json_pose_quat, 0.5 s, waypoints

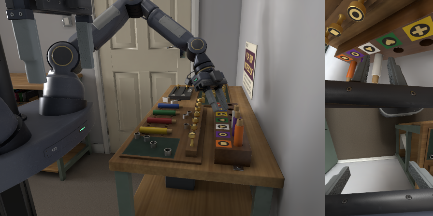R 376 -252 1091, 0 0 -100, 0 100 0, 110. L 613 182 895, 40 -48 -78, 69 72 -8, 32. Base. Camera 589 -552 1136, -21 92 -32, 98 22 -3
{"right": {"position": [0.376, -0.252, 1.091], "rotation": [0.001, -0.001, -1.000, 0.001], "gripper": 0.110}, "left": {"position": [0.613, 0.182, 0.895], "rotation": [0.287, 0.342, 0.880, -0.159], "gripper": 0.032}, "base": [0.000, 0.000, 0.000]}

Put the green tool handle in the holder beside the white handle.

{"left": {"position": [0.547, 0.234, 0.897], "rotation": [0.044, 0.222, 0.968, -0.104]}}
